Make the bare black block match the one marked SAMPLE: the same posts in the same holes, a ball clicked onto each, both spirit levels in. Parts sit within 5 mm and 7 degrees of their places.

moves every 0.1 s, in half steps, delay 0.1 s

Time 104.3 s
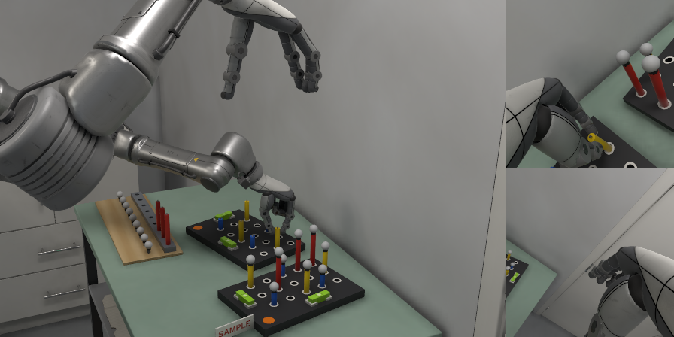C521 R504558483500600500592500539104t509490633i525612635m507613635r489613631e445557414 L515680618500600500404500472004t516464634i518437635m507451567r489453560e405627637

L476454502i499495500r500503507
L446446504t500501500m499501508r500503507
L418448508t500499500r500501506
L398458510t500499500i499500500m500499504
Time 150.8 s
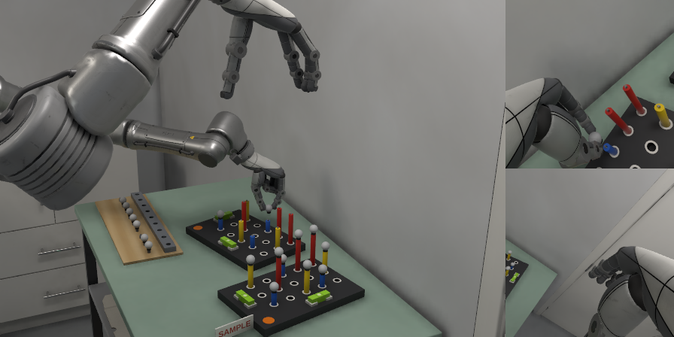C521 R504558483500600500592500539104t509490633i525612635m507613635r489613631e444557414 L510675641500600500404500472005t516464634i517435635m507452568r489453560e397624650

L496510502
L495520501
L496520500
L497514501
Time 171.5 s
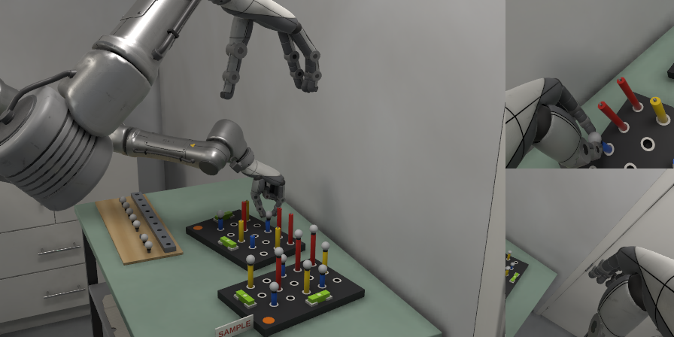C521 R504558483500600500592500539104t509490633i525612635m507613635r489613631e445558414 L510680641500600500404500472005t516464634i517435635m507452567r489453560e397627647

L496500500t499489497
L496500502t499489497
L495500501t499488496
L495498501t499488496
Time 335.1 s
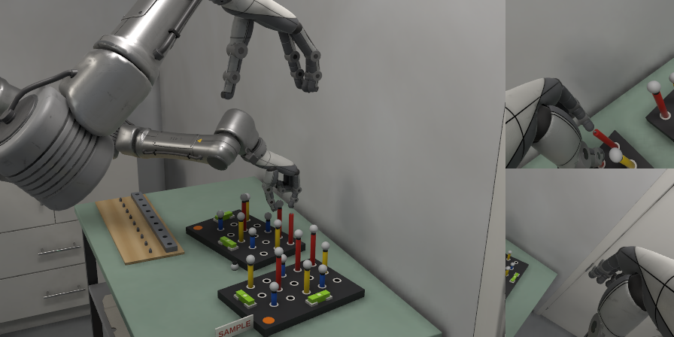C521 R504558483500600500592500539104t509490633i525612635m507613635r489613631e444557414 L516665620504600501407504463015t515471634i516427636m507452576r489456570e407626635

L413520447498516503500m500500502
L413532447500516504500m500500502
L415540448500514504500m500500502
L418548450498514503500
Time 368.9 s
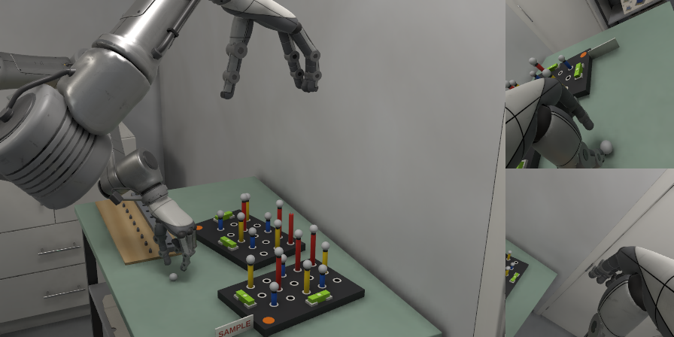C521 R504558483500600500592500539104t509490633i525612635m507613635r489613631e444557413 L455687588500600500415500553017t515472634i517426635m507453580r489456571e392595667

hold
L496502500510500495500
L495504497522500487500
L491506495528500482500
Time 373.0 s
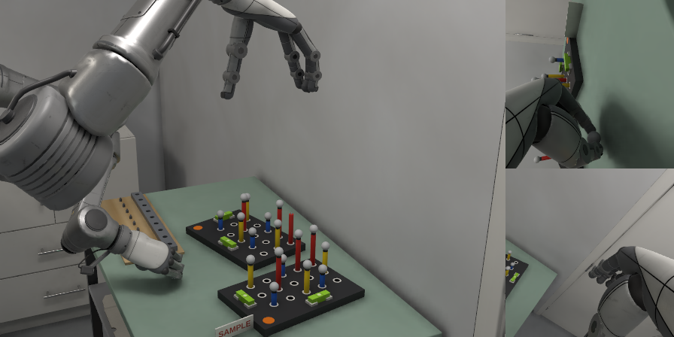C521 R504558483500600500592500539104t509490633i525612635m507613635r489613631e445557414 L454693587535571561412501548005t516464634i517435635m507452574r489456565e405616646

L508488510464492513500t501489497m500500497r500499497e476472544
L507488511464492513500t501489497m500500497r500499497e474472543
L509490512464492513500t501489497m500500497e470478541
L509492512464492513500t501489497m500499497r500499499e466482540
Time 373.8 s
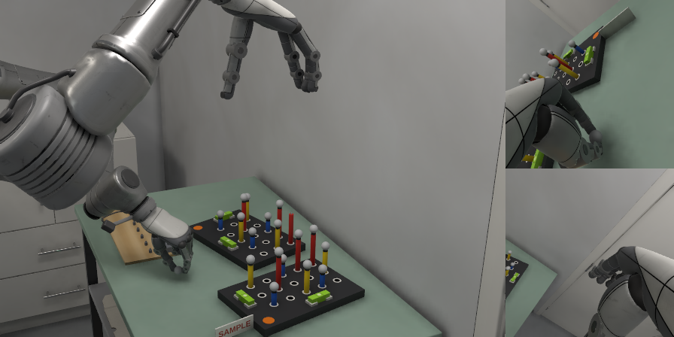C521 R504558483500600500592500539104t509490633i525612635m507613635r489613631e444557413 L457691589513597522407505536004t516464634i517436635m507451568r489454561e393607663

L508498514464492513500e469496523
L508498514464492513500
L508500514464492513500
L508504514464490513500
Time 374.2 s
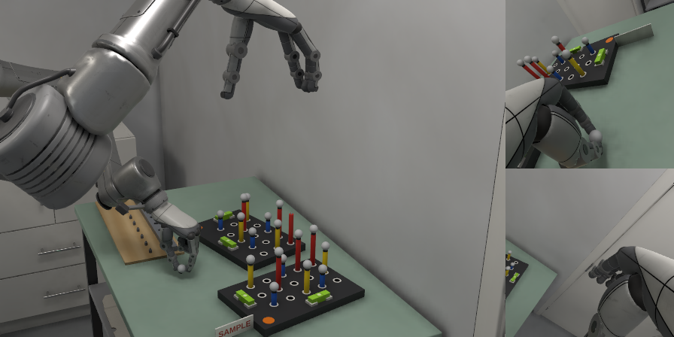C521 R504558483500600500592500539104t509490633i525612635m507613635r489613631e444557413 L459691591501600493404503528004t516464634i517435635m507451568r489454561e387605668

L507506511465492511500
L504508509473494509500
L500512507481496507500
L498512503
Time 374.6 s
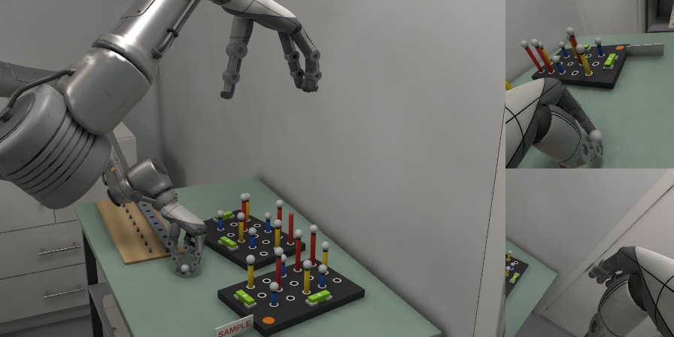C521 R504558484500600500592500539104t509490633i525612635m507613635r489613631e444557413 L461692592493595469402501522004t516464634i517435635m507451568r489454561e383606670

L497510501497498501500
hold
hold
hold
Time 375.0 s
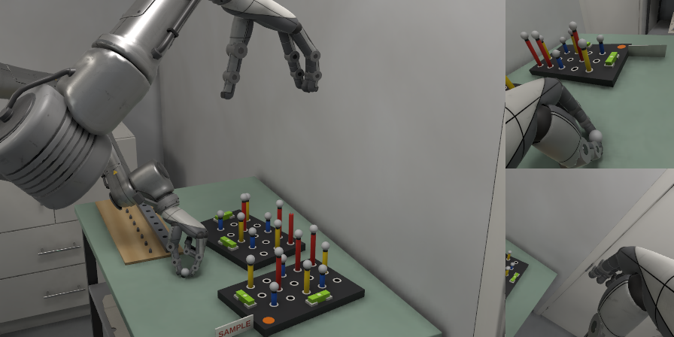C521 R504558483500600500592500539104t509490633i525612635m507613635r489613631e444557413 L461694592492593465402500521004t516464634i517435635m507451568r489454561e382608670

Lt500492498i501508498
Lt500497499i500503499
Lt500501500i500499500
hold
Lt500501500i500499500
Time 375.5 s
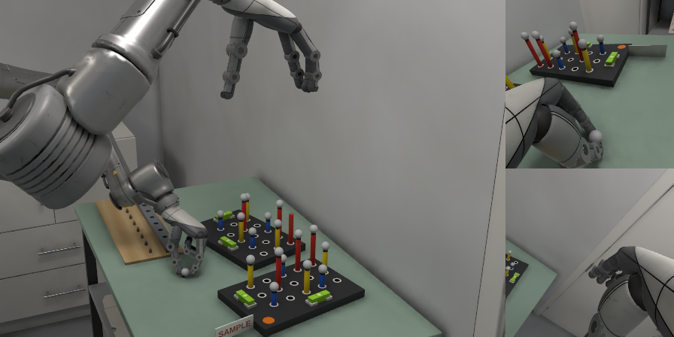C521 R504558483500600500592500539104t509490633i525612635m507613635r489613631e444557413 L461694592492593465402500521006t516465634i517434635m507451568r489454561e382608670

Li500499500
Lt500503500i500497500
Lt499506500i500494500m500501503r500501503
Lt499506500m500501505r500501506
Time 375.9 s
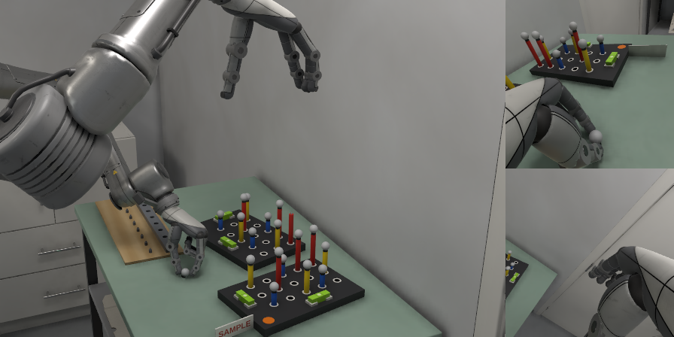C521 R504558483500600500592500539104t509490633i525612635m507613635r489613631e444557413 L461694592492593465402500521008t516466634i517433635m507451568r489454561e382608670

Li499496500m500501508r500501506
Lm500501508r500501506
Lr500501505
Lm499501503
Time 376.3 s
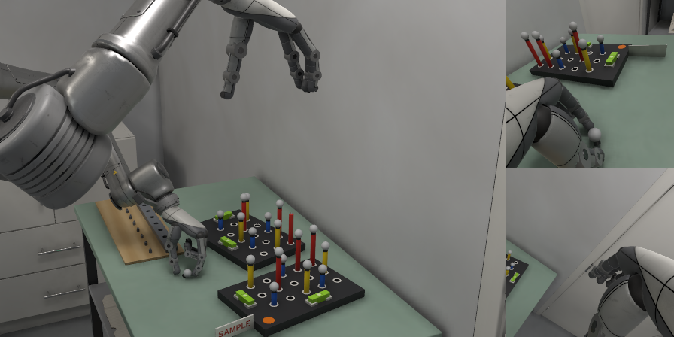C521 R504558483500600500592500539104t509490633i525612635m507613635r489613631e444557413 L461694592492593465402500521016t515472634i516427635m507453574r489455567e382608670

Lm499500502r500501502
Lm500499502
hold
hold
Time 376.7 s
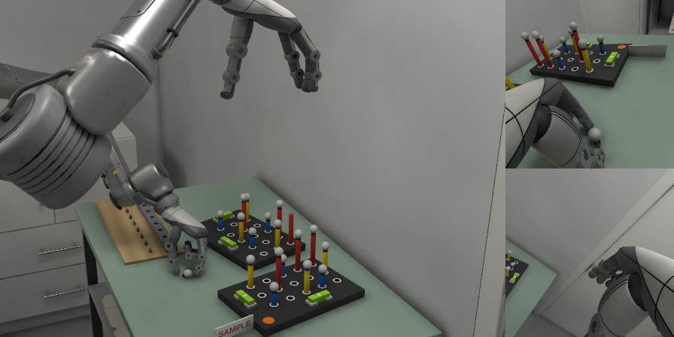C521 R504558483500600500592500539104t509490633i525612635m507613635r489613631e444557413 L461694592492593465402500521016t515472634i516426635m507454579r489457571e382608670

hold
Lt500497500i500504500
Lt500496499i500504499
Lt500501500i500501500
Lt500499500i500501500
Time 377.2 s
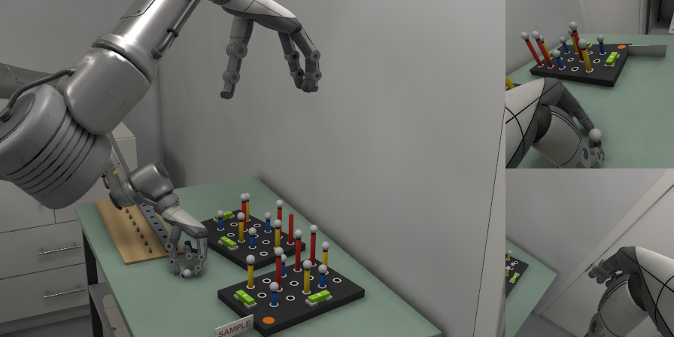C521 R504558483500600500592500539104t509490633i525612635m507613635r489613631e444557413 L461694592492593465402500521013t515470634i516429635m507453580r489457571e382608670

Lt500497500i501503500
Lt500501500i500499500
Lt500501500i500499500
Lt500497499i500504499m500500499r500500499
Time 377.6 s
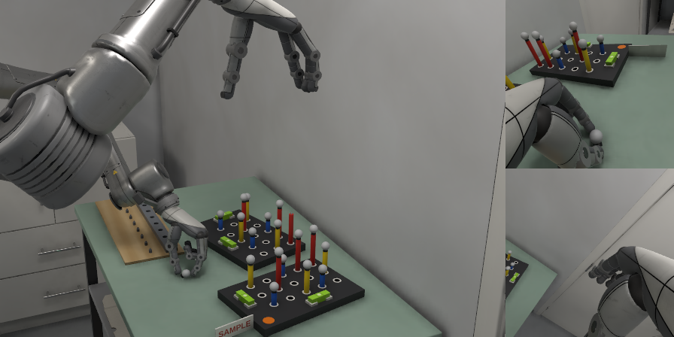C521 R504558483500600500592500539104t509490633i525612635m507613635r489613631e444557413 L461694592492593465402500521011t515469634i517430635m507453580r489457571e382608670

Lt500499500i499501500m499500500r500499500
Lt500497500i500502500
Lt500502501i500498501m500500501r500500501
Lt499500500i500501500
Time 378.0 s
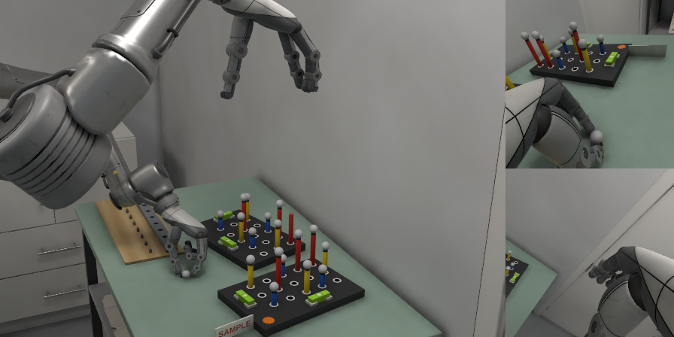C521 R504558483500600500592500539104t509490633i525612635m507613635r489613631e444557413 L461694592492593465402500521010t516468634i516431635m507453580r489456571e382608670

Lt500502500i500498500
L497486501t499504500i499496500
L497472501
L498470499505508496500i500497500
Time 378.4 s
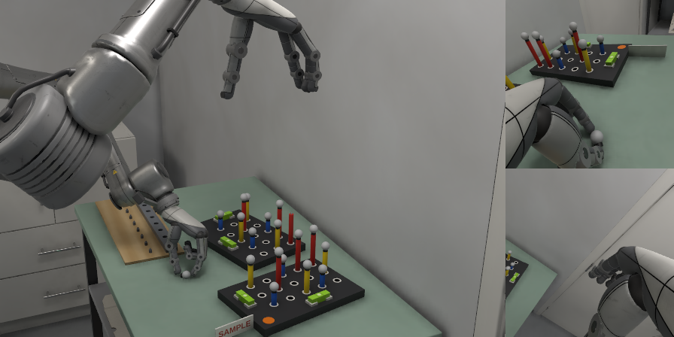C521 R504558483500600500592500539104t509490633i525612635m507613635r489613631e444557413 L461693592492593465402500521013t515470634i517429635m507453580r489457572e382607670

L500480496511518493500i500499500
L503488495516524493500
L503492495519524493500
L501492494520526491500
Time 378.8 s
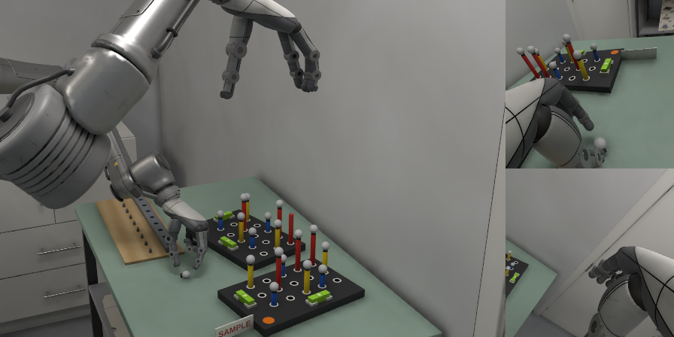C521 R504558483500600500592500539104t509490633i525612635m507613635r489613631e444557413 L461689592493595471404502529017t515472634i516427635m507453580r489457572e386601670

L501490494520526491500
L501488494519526493500
L501490494519526493500
L501490494517526492500
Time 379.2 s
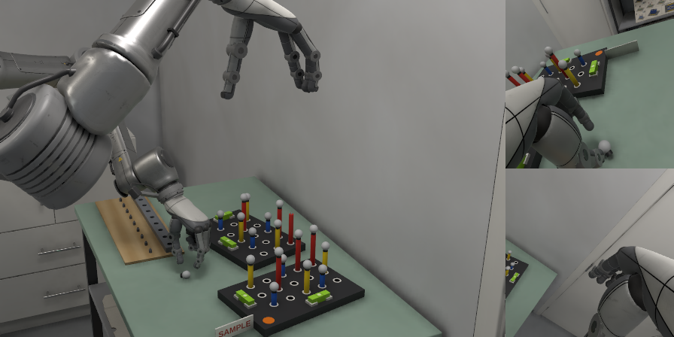C521 R504558483500600500592500539104t509490633i525612635m507613635r489613631e444557413 L462688591495599488413502548017t515473634i516426635m507453580r489457572e393593667

L500492496517524492500
L499494497513516494500
hold
L497496501500502500500
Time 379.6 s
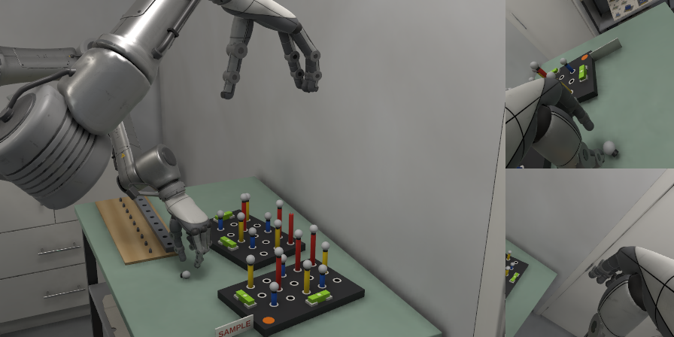C521 R504558483500600500592500539104t509490633i525612635m507613635r489613631e444557413 L463686590500600500422500562017t515473634i516426635m507453580r489457572e398588664

hold
hold
L497502501500512504500
L497504501496526510500
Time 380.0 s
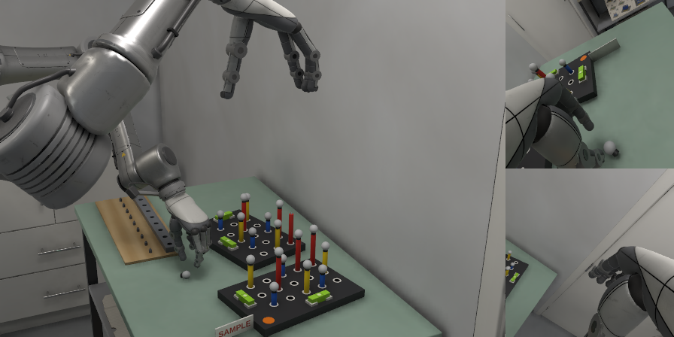C521 R504558484500600500592500539104t509490633i525612635m507613635r489613631e444557413 L463686590500600500422500563017t515473634i516426635m507453580r489457572e398587664

L497502501495532511500
L498502499496534514500
L499502502496536514500
L499502502496536514500e560452422
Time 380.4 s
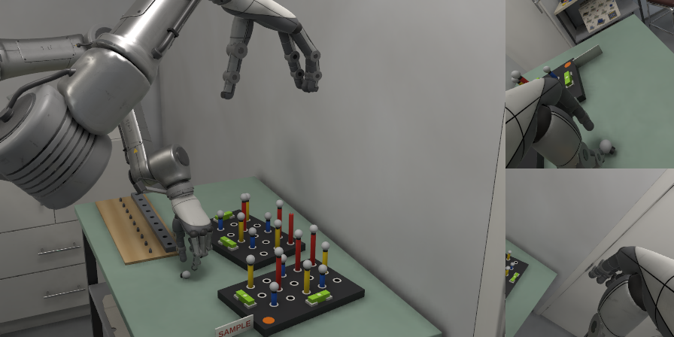C521 R504558483500600500592500539104t509490633i525612635m507613635r489613631e444557413 L463688590492600498438496578017t515473634i516426635m507453580r489457572e407576655

L497502501496536514500
L496502502496536514500
L499502502496534514500e534508444
L498502499496534514500e525528459
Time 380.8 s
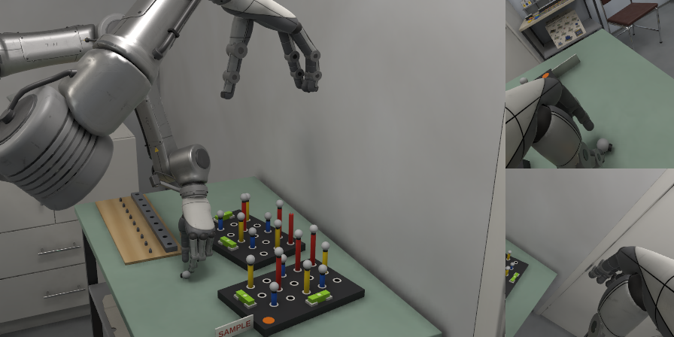C521 R504558483500600500592500539104t509490633i525612635m507613635r489613631e445557414 L463688590483599498458494591017t515473634i516426635m507453580r489457572e418568641

L496506500496536514500e521542466
L497504501496536514500e520552468
L496506500496536514500e514556469
L497504498496536514500e513562468
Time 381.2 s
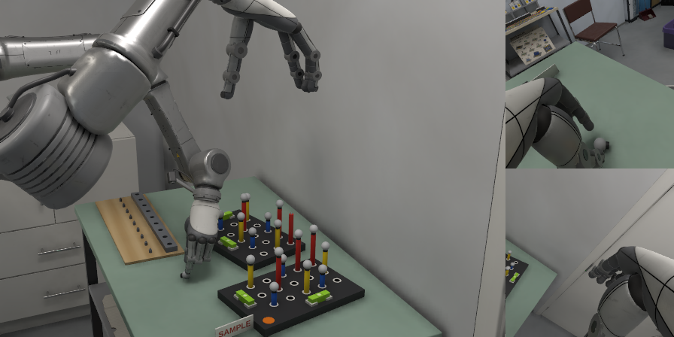C521 R504558483500600500592500539104t509490633i525612635m507613635r489613631e444557413 L462689590473596502487495599017t515473634i516426635m507453580r489457572e422575634

L498504499496536514500e507570469
L498504499496534514500e509576463
L497506498497532512500e505574461
L497506498498530511500
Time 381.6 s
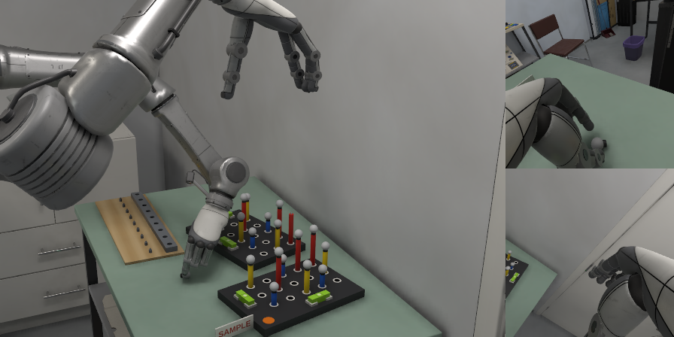C521 R504558483500600500592500539104t509490633i525612635m507613635r489613631e444557413 L462690590465593507514498599017t515473634i516426635m507453580r489457572e424588628

L496512500500518507500e502562466
L496520500
L495520501
L496514502500500500500
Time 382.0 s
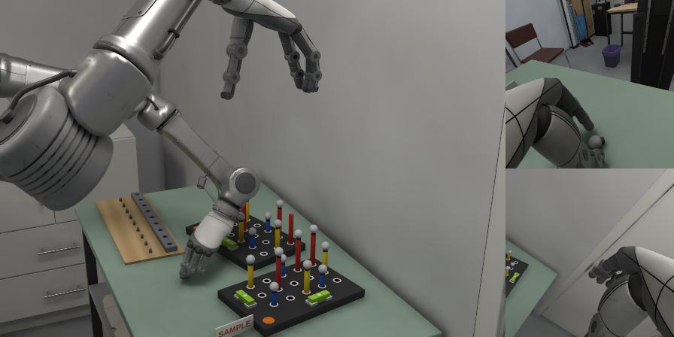C521 R504558483500600500592500539104t509490633i525612635m507613635r489613631e444557413 L462693590461591511528500596017t515473634i516426635m507453580r489457572e424599623

L497508501
hold
hold
L496500500
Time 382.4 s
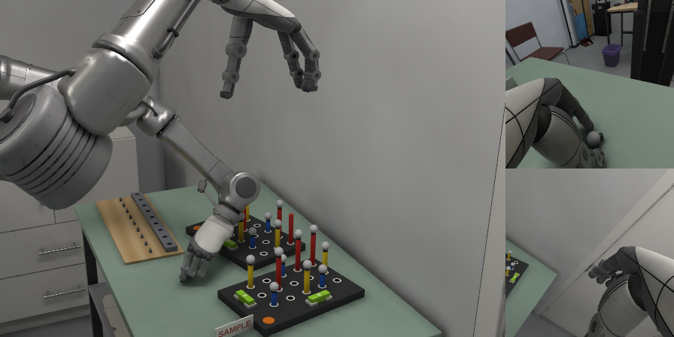C521 R504558484500600500592500539104t509490633i525612635m507613635r489613631e444557413 L462695590461591512527500596017t515473634i516426635m507453580r489457572e424601622

hold
hold
Lt500498500i500502500e498518496
Lt501495500i500505500
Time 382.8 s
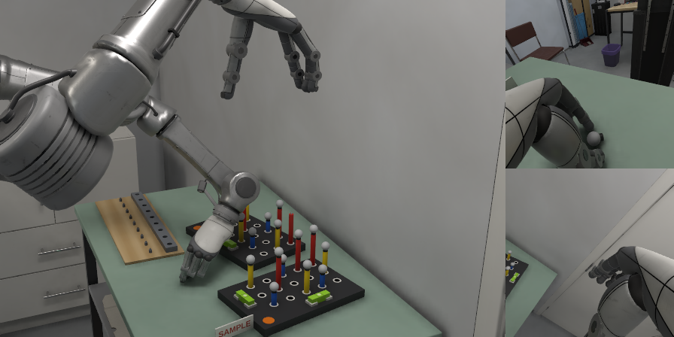C521 R504558483500600500592500539104t509490633i525612635m507613635r489613631e445557414 L462695590461591512528499596017t515473634i516426635m507453580r489457572e424601622

Li500505500
Lt501495500i500505500
Lt501496500i501505500
Lt501496500i501505500
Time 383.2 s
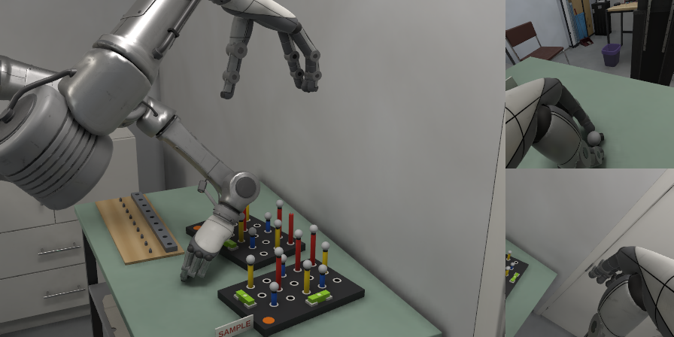C521 R504558483500600500592500539104t509490633i525612635m507613635r489613631e444557413 L462695590461591512528499596011t515469634i516431636m507453580r489457572e424602622

Lt501496500i501506500
Lt500499500i500501500
Lt500495498i500505498m500500499r500500499
Lt501490497i501509496m500500496r500500497
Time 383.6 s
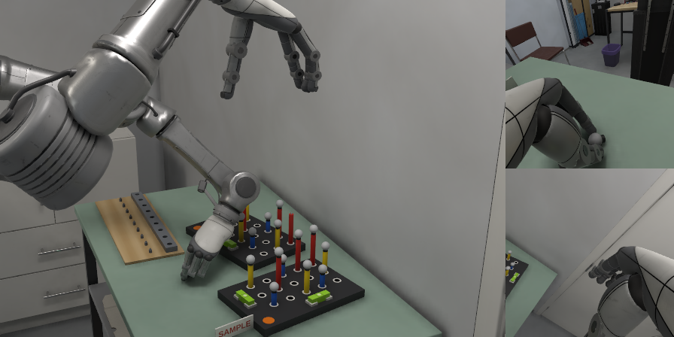C521 R504558483500600500592500539104t509490633i525612635m507613635r489613631e444557413 L462695590461591512528499596008t516468635i517435636m507453580r489457572e424602622

L495498501t501487496i502512496e496514500
L495492501499498497500t501488497m500500497r500500497e493502512
L495488501501494491500t500490497i501508497m500500497r500500497e495486527
L495488501503488480500t500494499i500505499m500500497r500500497e485466554
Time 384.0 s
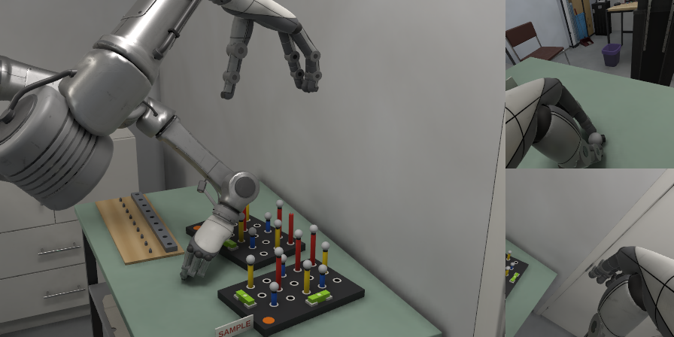C521 R504558483500600500592500539104t509490633i525612635m507613635r489613631e444557413 L462695590461591512527499596006t516466634i517437635m507452577r489456569e423602624

L492490502505482473500t500496499i500504499m500500497r500500497e478458571
L493490503505480468500t500495499i501506499m500500497r500500497
L495490501504480467500t500493498i501507497m500500497r500499497
L495492501504480467500t500492498i501509497m500500497
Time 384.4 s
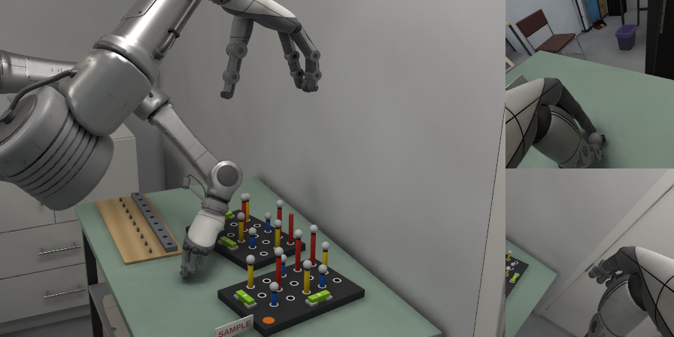C521 R504558484500600500592500539104t509490633i525612635m507613635r489613631e445557414 L462693590476596512516492598006t516466634i517436636m507452573r489456565e419592637

L495494501504478467500t500490498m500500497r500499498
L493496503505478468500t501489497i502510497m500500497r500499498
L493496503505480468500t501489497m500499498
L493496503505480465500t500488497i502512496m500499498r500499499
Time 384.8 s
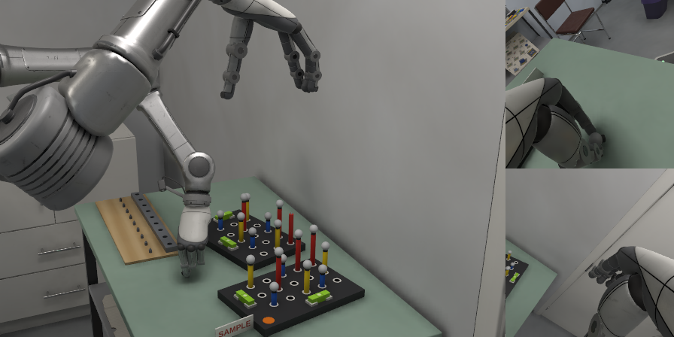C521 R504558483500600500592500539104t509490633i525612635m507613635r489613631e444557413 L462693591498599514497486599006t516466634i517436635m507452569r489455562e413584648

L493496500505480465500t501489497r499499499
L493496500505480468500t500489497
L496498500505480468500t500489497
L496498500505480468500t500488497
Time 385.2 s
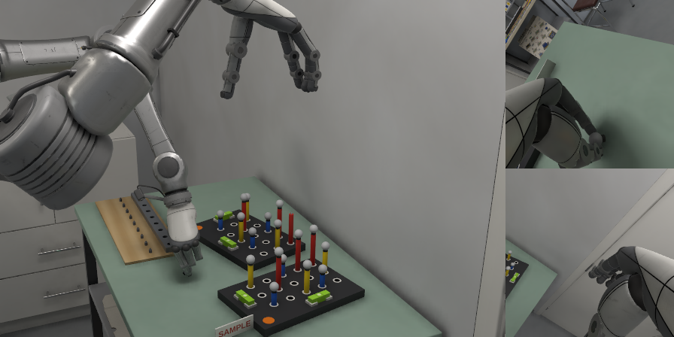C521 R504558484500600500592500539104t509490633i525612635m507613635r489613631e445557414 L462692591519596520479484596006t516466634i517436635m507451568r489454560e411577651

L496498500505480468500t500488497e520478470
Re505502503 L496500500505480468500t500488497e515498479
L495500501506480466500t500489497e506520494
L493500503506480466500t500489496e499544506
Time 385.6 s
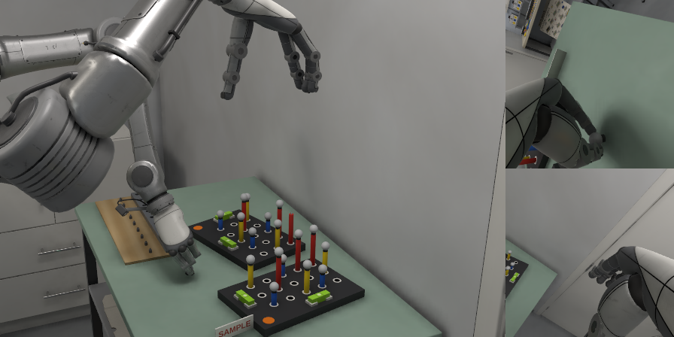C521 R504558483500600500592500539104t509490633i525612635m507613635r489613631e445558414 L463692591537589527461488591006t516465634i517436635m507451568r488454560e415572646

L493504503508480467500t500489496e487564518
L497504501508480467500t500488497e479582522
L496506500508480467500t500489497e472596523
L496508500507484474500t500489497
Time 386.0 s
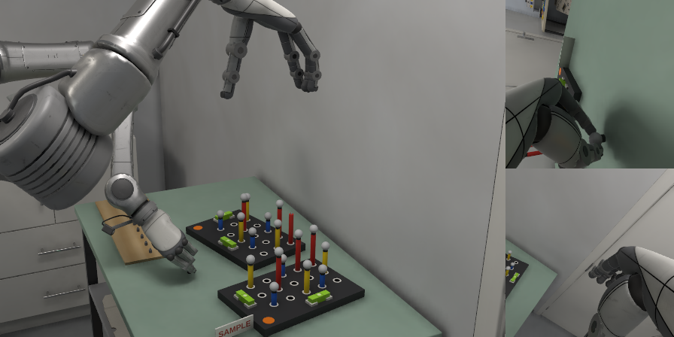C521 R504558484500600500592500539104t509490633i525612635m507613635r489613631e445557414 L463692592551577538446494584006t516466634i517436635m507451568r488454560e413583649

L497510501504490482500t500488497e482562506
L498510499502496489500t500488497e484546507
L497510501500498496500t500488497e486532508
Lt499492498i501509498e490520505
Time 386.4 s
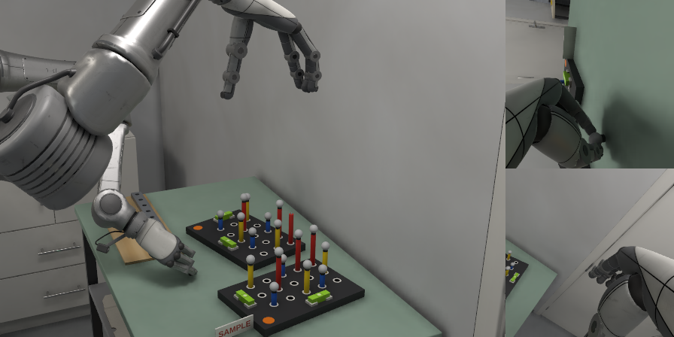C521 R504558483500600500592500539104t509490633i525612635m507613635r489613631e445557413 L463693592557568545439500579006t516465634i517436635m507451568r488454560e408596651

Lt499496499i501506499m500501501r500500501
L497500501t499495499m500501502r501500502
Lt499495499i501506498m500501503r501501502
Lt500496499i501505499
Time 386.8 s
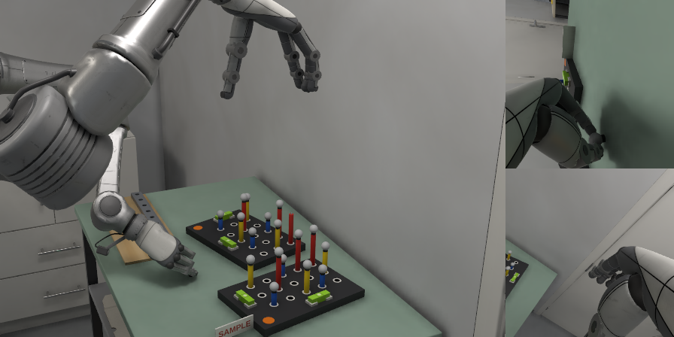C521 R504558483500600500592500539104t509490633i525612635m507613635r489613631e445557414 L463694592558568545438500579006t516466634i517436636m507452568r489454561e407599652

Lt500498500i500501500m500500499r499500499
Lt500500499i500499500e492510505
Lt500501500
Li500499500
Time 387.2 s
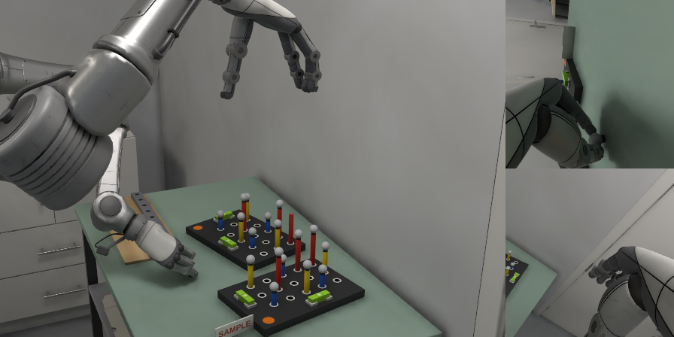C521 R504558483500600500592500539104t509490633i525612635m507613635r489613631e445557414 L463694592558568545438500579007t516467635i517435636m507452569r488454561e406599653

Lt500501500i500499500
Lt499503500i499497500
Lt499505500i499496500
Lt499503500i499496500m500500501r500500501
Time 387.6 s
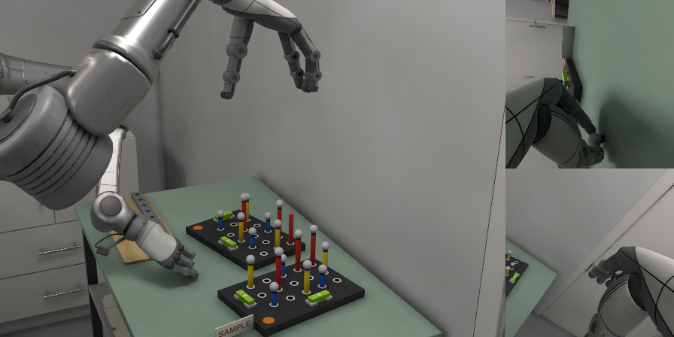C521 R504558483500600500592500539104t509490633i525612635m507613635r489613631e445557414 L463694592558568545438500579010t515469634i517434636m507452568r488454561e406600653

Lt500500499m500500504r501501505
Lt500497500r501502507
Li500500499m499501508r501502507
Lr500501505
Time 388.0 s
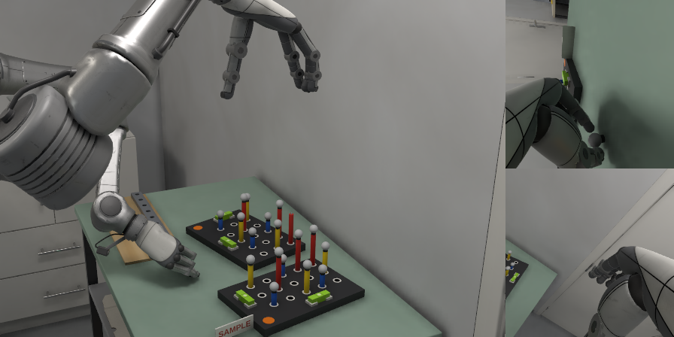C521 R504558483500600500592500539104t509490633i525612635m507613635r489613631e445557414 L463694592558568545438500579013t515470634i516429636m508452572r489456567e406600653

Lm499499504
Lm500500502r500500502
Lt500502500i500499500m500500502
L497494501i500498500m500500502e494504506
L497488501m500500502e488506512
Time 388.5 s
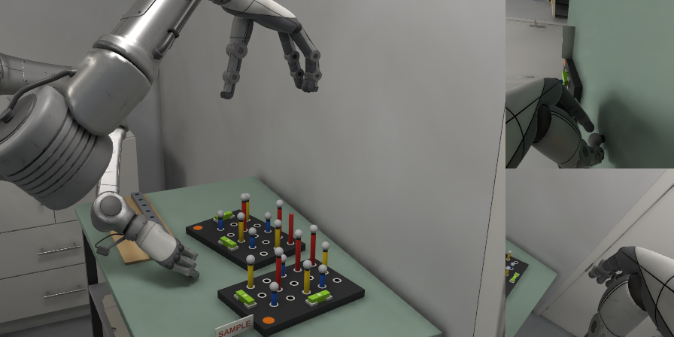C521 R504558483500600500592500539104t509490633i525612635m507613635r489613631e445557414 L463694592558568545438500579012t515469635i516429635m507453578r489456571e406600653

L497478501e483506516
L497470501497498501500m500500501
L499476502491492506500
L502486501484486511500
